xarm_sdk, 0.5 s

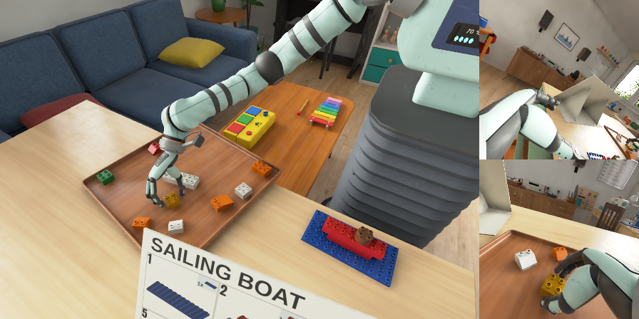R 508 -495 27, 18 42 -89, 92 -39 0, 41, tips 12 13 104, 18 66 105, 4 66 105. L 362 278 153, 10 -98 -16, -99 -11 5, 81, tips 13 10 103, 18 -89 104, 3 -89 105. Base. Camera 754 -138 549, -61 -38 -70, -53 85 0
right.set_servo_cartesian([508.2, -494.6, 27.5, -179.8, -27.1, 66.7])
right.set_gripper_position(434)
right.move_thumb(12.5, 12.6, 104.1)
right.move_index(18.0, 66.4, 105.0)
right.move_middle(3.8, 66.3, 104.6)
left.set_servo_cartesian([361.9, 278.0, 152.8, 163.5, -80.6, -67.4])
left.set_gripper_position(850)
left.move_thumb(12.7, 10.3, 103.3)
left.move_index(17.8, -89.0, 104.3)
left.move_middle(3.4, -89.5, 105.3)
base.move(0.0, 0.0, 0.0)

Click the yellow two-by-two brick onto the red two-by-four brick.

right.set_servo_cartesian([507.8, -494.8, 21.1, -179.9, -27.4, 66.7])
right.set_gripper_position(127)
right.move_thumb(14.1, 39.5, 98.2)
right.move_index(17.2, 47.5, 102.0)
right.move_middle(3.8, 55.3, 103.3)
left.set_servo_cartesian([361.8, 278.0, 152.8, 163.9, -80.6, -67.7])
base.move(0.0, -0.1, 0.0)
